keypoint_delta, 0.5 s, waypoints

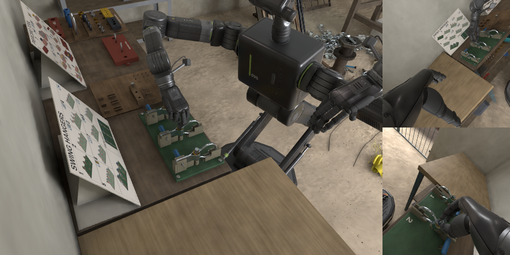R -25 767 798, 0 100 0, 57 0 -83, 5, tips 15 37 124, 24 55 125, 6 58 125, -10 43 56, -22 42 51. L 382 549 583, 0 100 0, 98 0 22, 96, tips 15 12 123, 21 -106 124, 4 -106 125, -13 -107 122, -28 -104 102. Base. Camera 861, 2 71 71, 100 -2 0

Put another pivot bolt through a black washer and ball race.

R500502499497500491502500509t500507498i499496498m501495498r500499501l500500500 L500500500 B500500500
